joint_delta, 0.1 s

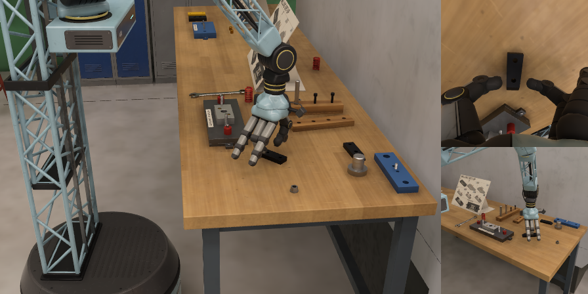R joints 55 63 40 106 112 -41 -22, 627 -265 31, -3 -3 -100, -63 -77 5, 45, tips 0 -35 158, 30 125 157, 0 33 160, -30 125 157. Torso joints 678. Base. Camera 517 -1674 775, -2 88 -47, 100 2 -1

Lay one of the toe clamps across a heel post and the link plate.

R497504497498498502504501t500500500i500500500m500500500r500500500
